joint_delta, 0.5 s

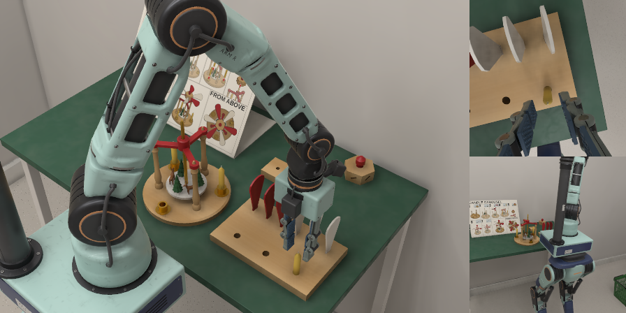R joints 42 19 11 131 -7 30 -26, 333 -191 109, 0 -1 -100, 2 -100 1, 35. Torso joints 369. Base. Camera -363 -606 1061, 57 48 -67, 64 -77 0

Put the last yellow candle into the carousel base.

R487562485507470432527493 B500500500
